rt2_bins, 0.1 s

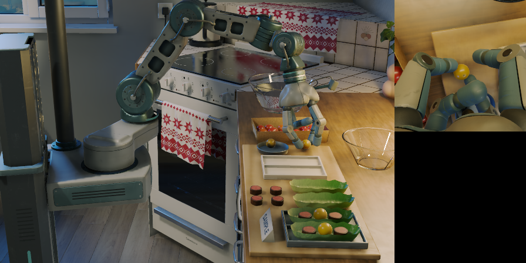R 582 -121 38, 13 -30 -95, -92 -39 0, 23, tips 0 -19 157, 39 0 158, 0 23 159, 23 0 98. Base. Camera 14 -1456 566, 19 92 -33, 98 -20 0

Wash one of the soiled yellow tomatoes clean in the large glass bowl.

0 128 128 128 128 128 128 242 128 128 128 128 128 128 128 128 128 128 128 128 128 128 128
